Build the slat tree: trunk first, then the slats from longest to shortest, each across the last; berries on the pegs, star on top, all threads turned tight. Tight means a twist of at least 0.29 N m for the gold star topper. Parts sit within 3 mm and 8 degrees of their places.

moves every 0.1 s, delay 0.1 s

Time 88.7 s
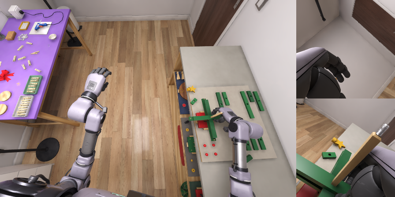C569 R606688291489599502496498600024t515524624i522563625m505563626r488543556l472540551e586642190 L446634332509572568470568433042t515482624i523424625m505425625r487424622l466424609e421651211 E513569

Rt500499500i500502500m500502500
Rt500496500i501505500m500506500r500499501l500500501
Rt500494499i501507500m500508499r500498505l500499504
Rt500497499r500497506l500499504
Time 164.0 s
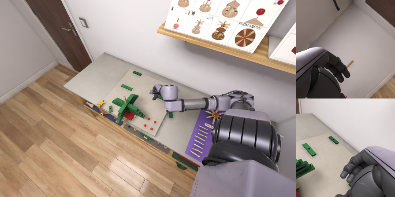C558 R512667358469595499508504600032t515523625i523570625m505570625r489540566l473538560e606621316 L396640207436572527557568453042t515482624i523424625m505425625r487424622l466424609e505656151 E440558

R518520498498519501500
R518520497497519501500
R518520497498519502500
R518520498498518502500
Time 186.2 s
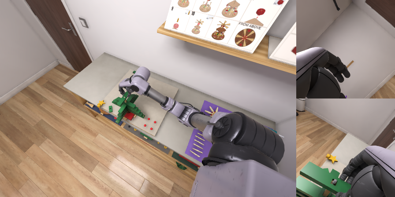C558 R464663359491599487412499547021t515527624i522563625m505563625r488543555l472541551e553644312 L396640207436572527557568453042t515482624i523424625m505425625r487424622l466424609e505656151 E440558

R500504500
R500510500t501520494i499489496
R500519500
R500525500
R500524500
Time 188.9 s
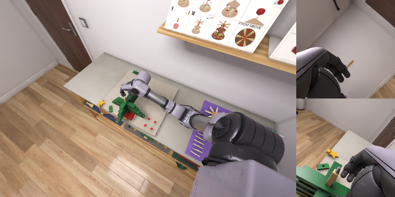C558 R466670362491599487412498547036t515521624i523572625m505572626r489540565l473538559e555645311 L396640207436572527557568453042t515482624i523424625m505425625r487424622l466424609e505656151 E440558

R501462504
R500470501
R500482500
R500492500
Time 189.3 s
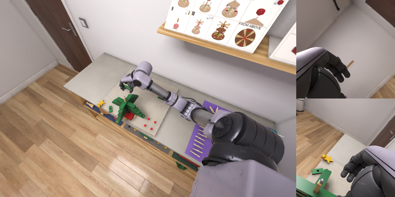C557 R467656364491599487412498547036t515521624i523572625m505572626r489540566l473538559e556640319 L396640207436572527557568453042t515482624i523424625m505425625r487424622l466424609e505656151 E440558

hold
hold
B501500500
B505500500
R500500500 B512500500
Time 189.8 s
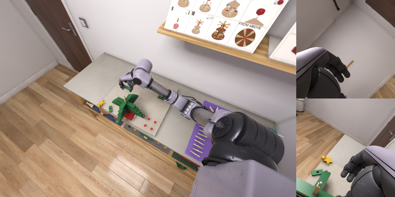C558 R467654364491599487412498547036t515521624i523572625m505572626r489540566l473538559e556639320 L396640207436572527557567453042t515482624i523424625m505425625r487424622l466424609e505656151 E440558

B521500500
B531500500
B539500500
B546500500
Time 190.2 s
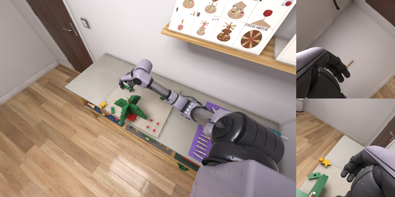C558 R468650366491599487412498548036t515521624i523572625m505572626r489540566l473538559e557635321 L396635209437572527557567453042t515482624i523424625m505425625r487424622l466424609e505651152 E440558

B553500500
B559500500
B563500500
B567500500
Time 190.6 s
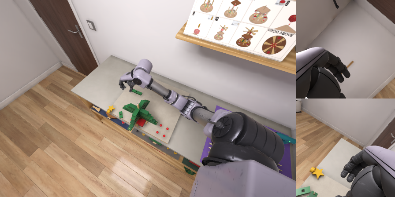C558 R462652367491599487412498548036t515521624i523572625m505572626r489540566l473538559e551637322 L390638211437572527557568453042t515482624i523424625m505425625r487424622l466424609e499654154 E440558

B569500500
B571500499
B572500499
B571500500
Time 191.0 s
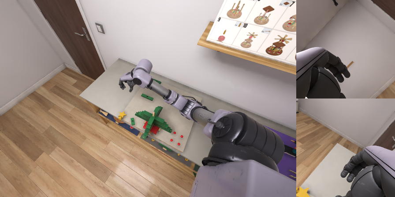C558 R462653367491599487412498548036t515521624i523572625m505572626r489540566l473538559e551637322 L390638211437572527557567453042t515482624i523424625m505425625r487424622l466424609e499654154 E440558

B568500500
B565500500
B562500500
B557500500
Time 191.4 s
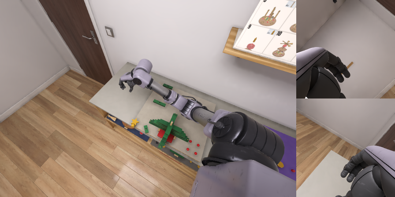C558 R462652365491599487412498547036t515521624i523572625m505572626r489540566l473538559e551637320 L390638209436572527557568453042t515482624i523424625m505425625r487424622l466424609e500654152 E440558

B551500500
B543501500
B536501500
B528500500
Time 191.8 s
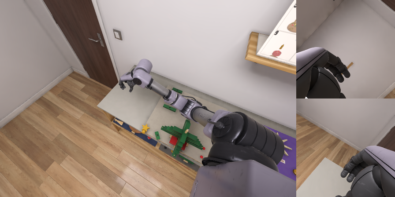C558 R463651366491599487412498547036t515521624i523572625m505572626r489540566l473538559e552636321 L392637209436572527557568453042t515482624i523424625m505425625r487424622l466424609e502653152 E440558

B519499500
B510500500
hold
hold
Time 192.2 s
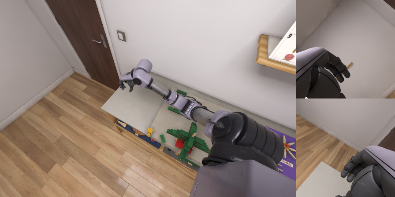C558 R464654366491599487412498547036t515521624i523572625m505572626r489540566l473538559e554639321 L393640209436572527557568453042t515482624i523424625m505425625r487424622l466424609e503656153 E440558

hold
hold
hold
hold
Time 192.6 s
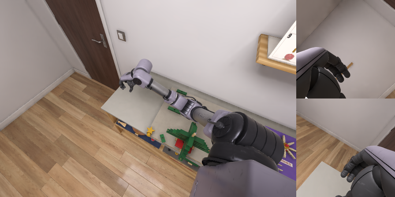C558 R465654366491599487412498547036t515521624i523572625m505572626r489540566l473538559e554639321 L393640209436572527557567453042t515482624i523424625m505425625r487424622l466424609e503656153 E440558

R508505500500496500500
R517511499501491500500
R528517499501485500500
R533520499501482501500
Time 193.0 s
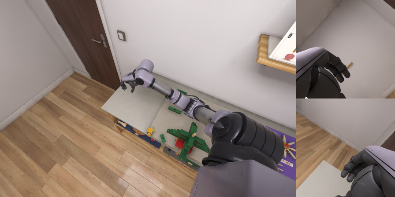C558 R468656366492599487409498542036t515522624i523573625m505572626r489540566l473538559e560638323 L393640209436572527557568453042t515482624i523424625m505425625r487424622l466424609e503656153 E440558

R536522499501481501500
R537523499501480500500
R536522499501481500500
R536522499501480501500
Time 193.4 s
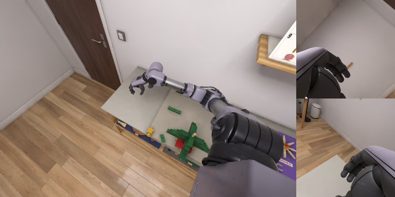C558 R482666365496599488401497516036t515522624i523573625m505572626r489540566l473538559e580625330 L394640209437572527557567453042t515482624i523424625m505425625r487424622l466424609e503656152 E440558

R536523499501480500500
R536523499501480500500
R536522498501481500500
R537522499501481500500
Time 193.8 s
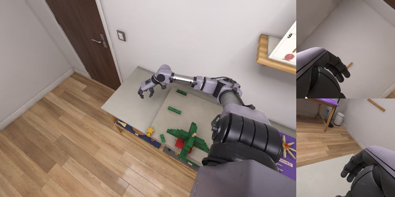C558 R498675365498599489401497487036t515522624i523573625m505572626r489540566l473538559e590612334 L393640209437572527557567453042t515482624i523424625m505425625r487424622l466424609e503656153 E440558

R536523499501480500500
R536523498501480500500
R536523498501480500500
R537522498502480500500
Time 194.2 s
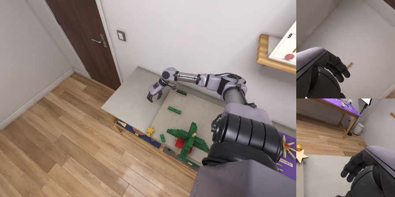C558 R513685364501600491408497460036t515522624i523573625m505572626r489540566l473538559e593608335 L393640209436572527557568453042t515482624i523424625m505425625r487424622l466424609e503656153 E440558

R536522498502480500500
R536522499501481500500
R536523498501480500500
R535522499502480499500
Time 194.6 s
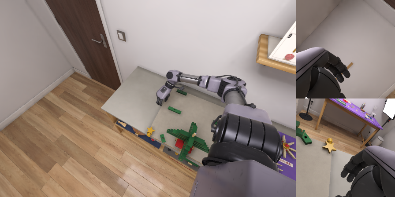C558 R529694363502600493424497435036t515522624i523573625m505572626r489540566l473538559e593611333 L393640209436572527557567453042t515482624i523424625m505425625r487424622l466424609e503656153 E440558

R536523498502480499500
R535522499502481500500
R528517499501485500500
R520512499501489499500
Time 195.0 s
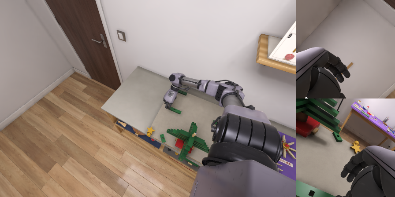C558 R544704363504600497445499417036t515522624i523573625m505572626r489540566l473538559e592616330 L394640209436572527557567453042t515482624i523424625m505425625r487424622l466424609e503656153 E440558

R510506500501494499500
R503502500
hold
hold
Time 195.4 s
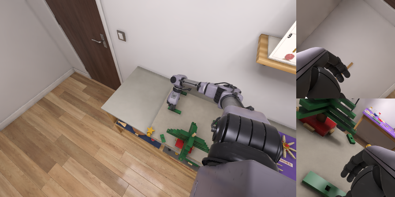C558 R549707363504600498454500411036t515522624i523573625m505572626r489540566l473538559e592619329 L393640209436572527557568453042t515482624i523424625m505425625r487424622l466424609e503656153 E440558

R500505500
R500510499
R500516498
R500520498
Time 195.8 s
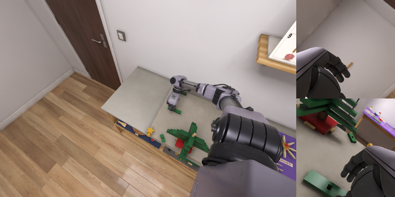C558 R549710363504600498454500411036t515522624i523573625m505572626r489540566l473538559e591621328 L393640209436572527557567453042t515482624i523424625m505425625r487424622l466424609e503656153 E440558

R500519499
R500515499
R500510500
R500505501
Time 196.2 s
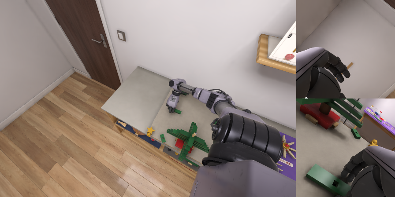C558 R549717362504600498454500411036t515522624i523573625m505572626r489540566l473538559e585627325 L393640209436572527557568453042t515482624i523424625m505425625r487424622l466424609e503656153 E440558

R500502501
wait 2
Rt500501500i500499500m500498500
Rt500505500i500496500m500495500
hold
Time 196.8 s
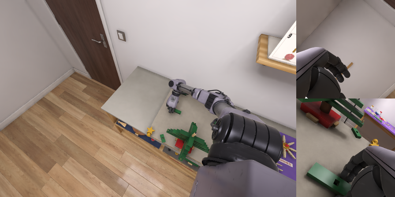C558 R549718362504600498454500411036t515522624i523572625m505572625r489540566l473538559e584628325 L394640209436572527557567453042t515482624i523424625m505425625r487424622l466424609e503656153 E440558

Rt500504500i500496500m500495500
R500501501t500504500i500496500m500495500
Ri500496500m500494500
Rt500504500i500496500
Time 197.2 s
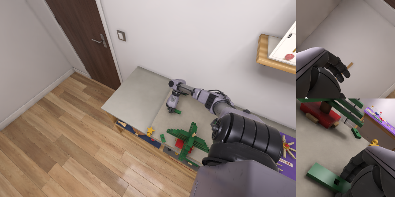C558 R549718362504600497454500411027t515527624i522567625m505571626r489540566l473538559e584628325 L393640209436572527557567453042t515482624i523424625m505425625r487424622l466424609e503656153 E440558

Rt500499500i500501500m500494500
Ri500501500m500494499
Rm500493499
Rm500493499
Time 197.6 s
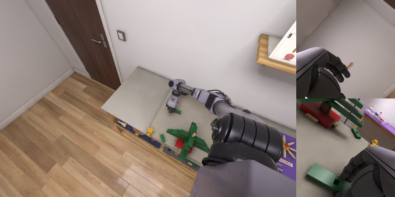C558 R549718362504600497454499411026t515527624i522567626m505569626r489540566l473538559e584628325 L393640209436572527557567453042t515482624i523424625m505425625r487424622l466424609e503656153 E440558

hold
Rm500494500
hold
Rm500493499
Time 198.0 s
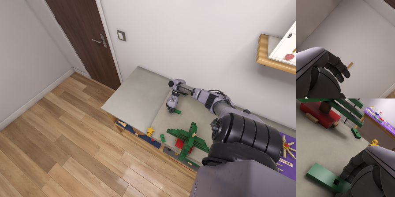C558 R549718362504600497454499411026t515526624i522567626m505567626r489540566l473538559e584628325 L393640209436572527557567453042t515482624i523424625m505425625r487424622l466424609e503656153 E440558

Rm500492499
hold
Rt501512497i500494498m500493497r500500499
Rt502523493i499488497m500488495r500500497l500500498
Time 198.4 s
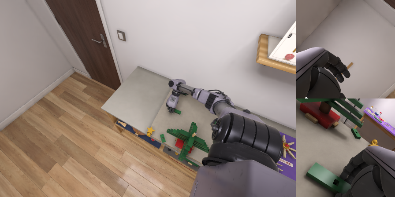C558 R549718362504600497454499411025t515526624i522567626m505565627r489540566l473538559e584628325 L393640209436572527557567453042t515482624i523424625m505425625r487424622l466424609e503656153 E440558

Rt503531488i499485495m500484492
R501501501t503529489r500500497l500500497
R501498501m500484493r500500497
R501493501l500500498
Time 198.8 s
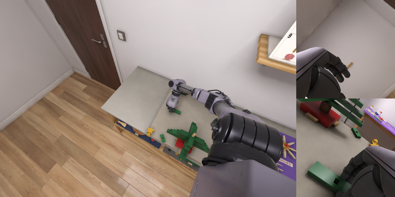C558 R549718362504600498454500411020t515529624i522565625m505564625r489540563l473538557e584628325 L393640209436572527557567453042t515482624i523424625m505425625r487424622l466424609e503656153 E440558

R501485501r500500497l500500498
R500479500
R500480500r500501497l500501498
R500486500
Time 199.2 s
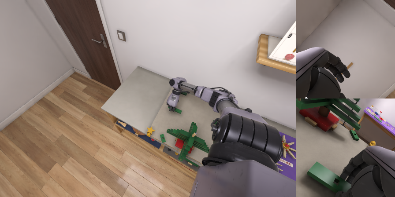C558 R549712362505600498454501411020t515529624i522564625m505564625r489541559l473538554e589623326 L393640209436572527557568453042t515482624i523424625m505425625r487424622l466424609e503656153 E440558

R500493500
Rr500501498l500501498
R500500500
hold
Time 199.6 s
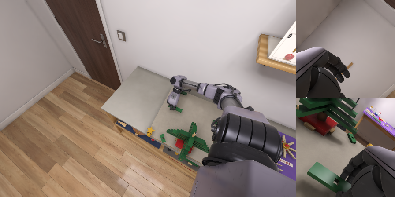C558 R549708362505600498454501411020t515529624i522564625m505564625r488542557l473539552e592620328 L393640209436572527557568453042t515482624i523424625m505425625r487424622l466424609e503656153 E440558

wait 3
R501500499
hold
R500500500
hold
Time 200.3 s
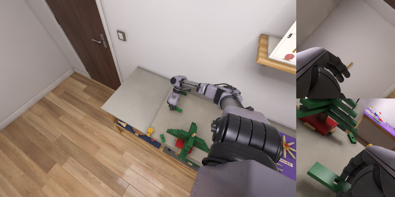C558 R550709362504600498454500411020t515529624i522564625m505564625r488542556l472540551e592620328 L394640209436572527557567453042t515482624i523424625m505425625r487424622l466424609e503656153 E440558

hold
R492493497
R482486493
R471477489499500500500
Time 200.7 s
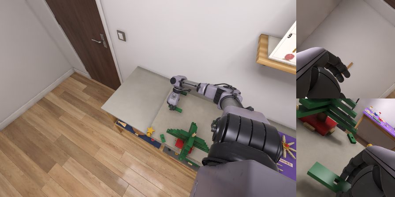C558 R548708362504600498454500411020t515529624i522564625m505564625r488542556l472540551e592619328 L394640209436572527557567453042t515482624i523424625m505425625r487424622l466424609e503656153 E440558

R465471485
R461468484
R461468484
R461468484
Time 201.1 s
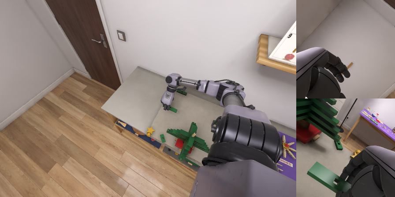C558 R535696356505600497454500411020t515529624i522564625m505564625r488542556l472540551e593615331 L394640209436572527557568453042t515482624i523424625m505425625r487424622l466424609e503656153 E440558

R461469485499499500500
R460468484
R461468484
R464465485
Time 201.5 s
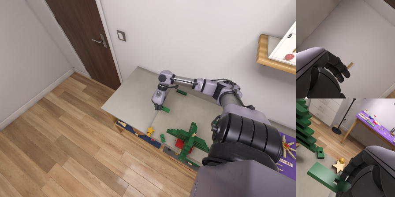C558 R518683349505600497455500411020t515529624i522564625m505564625r488542556l472540551e589616332 L393640209436572527557568453042t515482624i523424625m505425625r487424622l466424609e503656153 E440558

R468462485
R474459486499500500500
R478457486
R479454485
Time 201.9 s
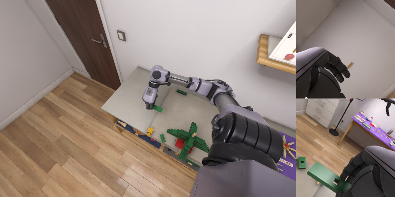C558 R504667343505600497455499411020t515529624i522564625m505564625r488542556l472540551e583618334 L393640209436572527557568453042t515482624i523424625m505425625r487424622l466424609e503656153 E440558

R480455486
R484464489
R487472491
R493486495
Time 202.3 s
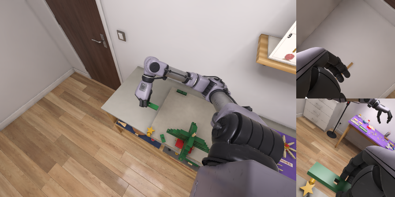C558 R496649337505600497455499411020t515529624i522564625m505564625r488542556l472540551e577617337 L393640209436572527557568453042t515482624i523424625m505425625r487424622l466424609e503656153 E440558

R498496499
hold
hold
R500500500 B499500500
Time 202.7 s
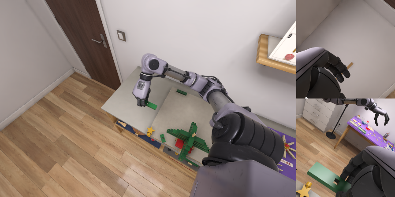C558 R495645336505600496455499411020t515529624i522564625m505564625r488542556l472540551e574617338 L394640209436572527557567453042t515482624i523424625m505425625r487424622l466424609e503656153 E440558

B493500500
B483500500
B471500500
B459500500
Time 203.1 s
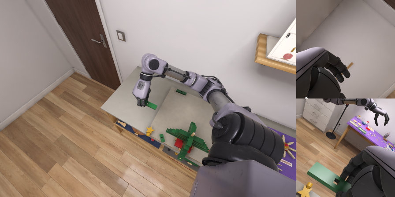C558 R495645336505600496455499411020t515529624i522564625m505564625r488542556l472540551e576617337 L394640209436572527557568453042t515482624i523424625m505425625r487424622l466424609e504656152 E440558

B450500500
B442500500
B437500500
B432500500
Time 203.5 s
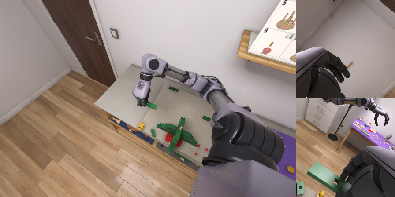C558 R499643333505600496454499411020t515529624i522564625m505564625r488542556l472540551e579615334 L397638207437572528557567453042t515482624i523424625m505425625r487424622l466424609e506654150 E440558

B432500500
B435500500
B439500500
B446500500
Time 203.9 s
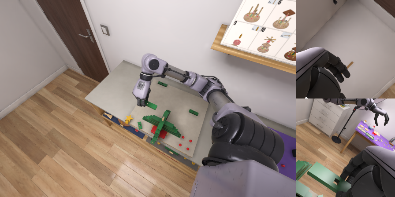C558 R500647337505600496454499411020t515529624i522564625m505564625r488542556l472540551e580619339 L399642211437572527557567453042t515482624i523424625m505425625r487424622l466424609e508658154 E440558

Rt502529488i499485495m500485494r500501500l500501500 B454500500
B464500500
B475500500
B487500500
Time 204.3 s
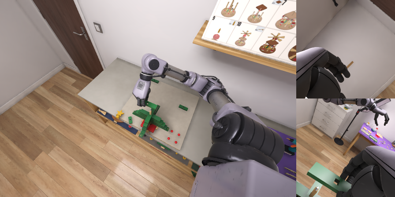C558 R499643334505600496453499412020t514530624i522565625m505565626r488543556l472540551e579615335 L397638209437572528556567452042t515482624i523424625m505425625r487424622l466424609e505654151 E440558

hold
hold
hold
Rt505528489m500484493
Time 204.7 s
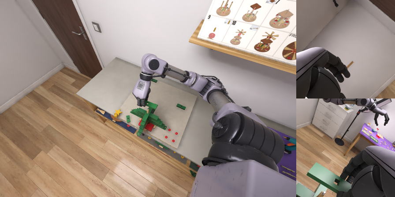C558 R496643336505600496455499411020t514530624i522565625m505565626r488543556l472541551e576616337 L395638208436572527557568453042t515482624i523424625m505425625r487424622l466424609e505655152 E440558

hold
hold
R500510500
R501520499
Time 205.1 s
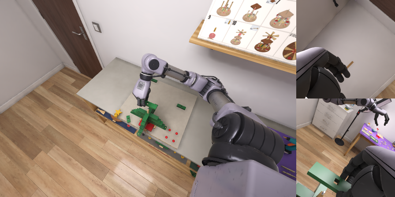C558 R496643335505600496455499411020t515530624i522565625m505564626r488543556l472541551e576616337 L395638208436572527557568453042t515482624i523424625m505425625r487424622l466424609e505655152 E440558

R501524499
R501522499
R501513500
R501505500
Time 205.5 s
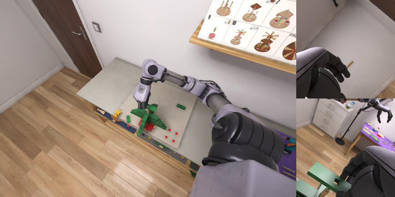C558 R496652335505600496455499411020t515530624i522565625m505564626r488543556l472541551e576621334 L395638208436572527557567453042t515482624i523424625m505425625r487424622l466424609e505655152 E440558

hold
hold
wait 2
R499499500
hold
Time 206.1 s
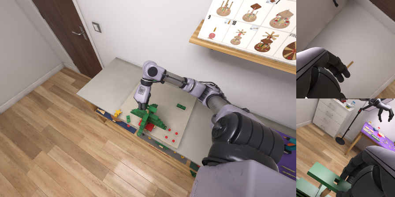C558 R497653335505600496455499411020t515530624i522565625m505564626r488543556l472541551e576622333 L395638208436572527557568453042t515482624i523424625m505425625r487424622l466424609e505655152 E440558

R499500501
hold
R500500500
hold
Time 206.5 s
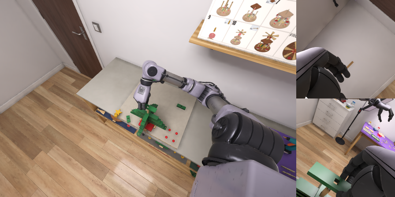C558 R496653335505600496455499411020t515530624i522565625m505564626r488543556l472541551e575622333 L395638208436572527557567453042t515482624i523424625m505425625r487424622l466424609e505655152 E440558

R500501500
R500504500500500501500
R501507500500501501500
R502510501500501501500
R501512501
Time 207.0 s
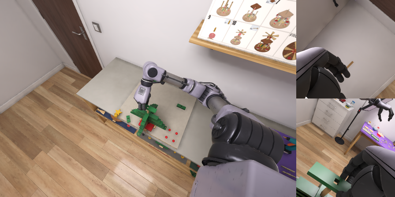C558 R496655335504600496454498411020t515530624i522565625m505564626r488543556l472541551e576622333 L395638208436572527557567453042t515482624i523424625m505425625r487424622l466424609e505655152 E440558

R500513500
R500512500
R500508500
R499504500
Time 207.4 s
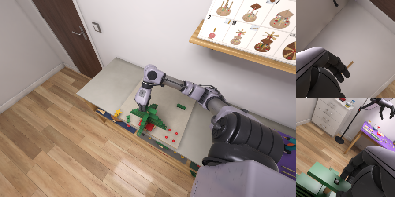C558 R497661336504600496454498411020t515530624i522565625m505564626r488543556l472541551e576625330 L395638208436572527557567453042t515482624i523424625m505425625r487424622l466424609e505655152 E440558

R500502500
hold
R500500500
hold
R500503500
